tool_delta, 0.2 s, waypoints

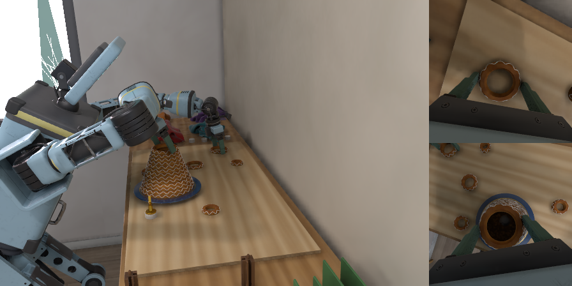R -195 466 1351, 33 91 27, 64 0 -77, 92. L -2 626 1758, 16 99 6, 34 0 -94, 92. Base. Camera 652, -1 32 95, 100 4 0

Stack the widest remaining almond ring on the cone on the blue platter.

R500500500500500500513 L500500500500500500496 B499501500
